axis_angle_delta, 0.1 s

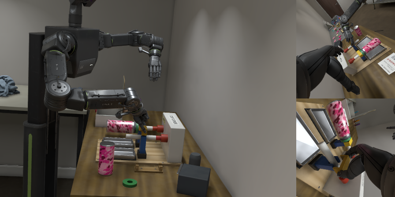R 480 -148 144, 47 17 -87, -35 94 0, 45, tips 12 11 104, 19 69 105, 4 69 105, -8 36 47, -18 35 43. L 422 140 330, -4 0 -100, -34 94 1, 81, tips 12 21 98, 18 -99 98, 3 -100 100, -11 -100 96, -23 -96 80. Base. Camera 844 -1643 624, -23 95 -22, 96 25 9

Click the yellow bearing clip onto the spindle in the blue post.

right position: -0.1 0.0 -0.6; rotation: -0.10 0.62 0.78 0.1; gripper: 3.1; thumb: 0.5 4.6 -1.9; index: -0.1 -2.5 -0.6; middle: 0.0 -2.6 -0.9; ring: 0.0 -0.1 0.0; little: 0.0 0.0 0.0
left thumb: 0.0 0.0 0.0; index: 0.0 0.0 0.0; middle: 0.0 0.0 0.0; ring: 0.0 0.0 0.0; little: -0.1 -0.1 0.0
base: 0.0 0.0 0.0
